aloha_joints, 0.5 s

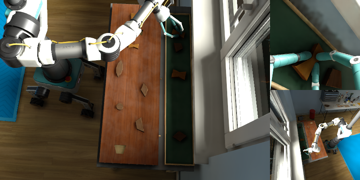R joints 94 -14 -93 57 -136 80 -35, 734 225 28, 67 -11 -73, 23 -91 34, 12, tips 0 -15 199, 8 5 198, -11 8 200. Torso joints 225. Base. Camera 660 -573 1377, -6 30 -95, 98 22 0
[1.646, -0.237, -1.629, 0.988, -2.373, 1.389, -0.609, 0.07, 0.000, -0.015, 0.199, 0.008, 0.005, 0.198, -0.011, 0.008, 0.200, 0.225, 0.000, 0.000, 0.000]

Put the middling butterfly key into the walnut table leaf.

[1.729, -0.161, -1.607, 1.252, -2.317, 1.534, -0.512, 0.00, 0.000, -0.012, 0.198, 0.008, 0.005, 0.198, -0.008, 0.005, 0.198, 0.226, 0.000, 0.000, 0.000]
